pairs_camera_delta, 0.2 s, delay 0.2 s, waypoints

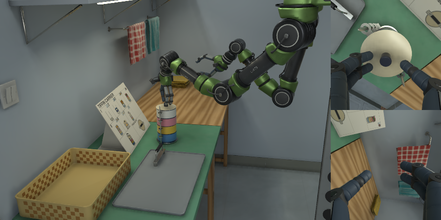R 193 -237 1928, -87 11 48, -24 -94 -23, 49, tips 0 -34 145, 12 33 146, -12 33 146. L 3 -48 1824, 4 95 31, -35 -28 89, 47, tips 0 34 145, 12 -30 147, -12 -30 146. Base. Camera 787, -4 -94 -33

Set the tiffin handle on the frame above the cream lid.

R: position x=+0 y=+0 z=+0 rotation rx=-0.4 ry=+0.4 rz=-0.2 grip=+1 thumb thumb_x=+0 thumb_y=+0 thumb_z=+0 index index_x=+0 index_y=+1 index_z=+0 middle middle_x=+0 middle_y=+1 middle_z=+0 | L: position x=-61 y=+1 z=-116 rotation rx=-7.1 ry=-9.9 rz=-1.0 grip=-1 thumb thumb_x=+0 thumb_y=-1 thumb_z=+0 index index_x=+0 index_y=+0 index_z=+0 middle middle_x=+0 middle_y=+0 middle_z=+0 | base forward=+0 left=+1 turn_left=+0.0
